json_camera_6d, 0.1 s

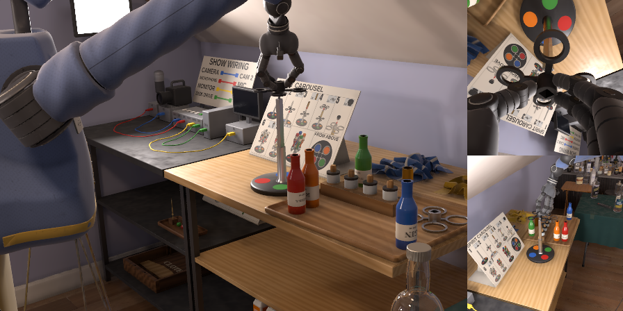R 139 -222 1957, 8 74 67, -100 1 10, 22, tips 0 -23 177, 15 20 177, -15 24 178. Base. Camera 663, -6 -96 -27
{"arm": {"position": [0.139, -0.222, 1.957], "rotation": [-0.062, 0.674, -0.736, -0.995, 0.015, 0.098], "gripper": 0.022, "thumb": [0.000, -0.023, 0.177], "index": [0.015, 0.020, 0.177], "middle": [-0.015, 0.024, 0.178]}, "base": [0.000, 0.000, 0.000]}

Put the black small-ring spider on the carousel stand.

{"arm": {"position": [0.137, -0.216, 1.959], "rotation": [-0.067, 0.671, -0.739, -0.994, 0.018, 0.107], "gripper": 0.008, "thumb": [0.000, -0.020, 0.176], "index": [0.015, 0.019, 0.176], "middle": [-0.015, 0.019, 0.177]}, "base": [0.000, 0.000, -0.001]}
